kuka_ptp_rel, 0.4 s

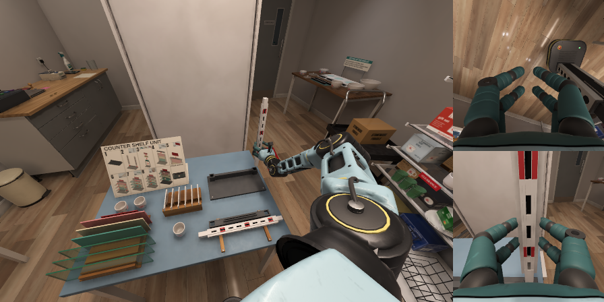R joints 70 75 -128 73 -50 -51 -102, 524 -644 969, 89 -44 -12, -45 -89 -4, 26, tips 19 -21 130, 19 22 131, -19 22 131, -19 -21 131. L joints 96 132 -85 130 -87 100 -93, 205 499 1110, 0 0 -100, 0 -100 0, 12, tips 19 15 131, 19 -14 131, -19 -14 131, -19 14 131. Torso joints 801. Base. Head -40 40. Camera 117 -56 1511, 59 -49 -64, -64 -77 0

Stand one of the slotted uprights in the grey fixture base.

R: PTP_REL {A1 -7.44, A2 -2.77, A3 5.05, A4 -2.58, A5 -0.14, A6 -6.19, A7 -0.33}
R: GRIP(11.4)
L: PTP_REL {A1 0.03, A2 -0.03, A3 0.21, A4 -0.03, A5 0.14, A6 0.19, A7 0.01}
L: GRIP(12.6)
SET_torso({t1 -1.1})
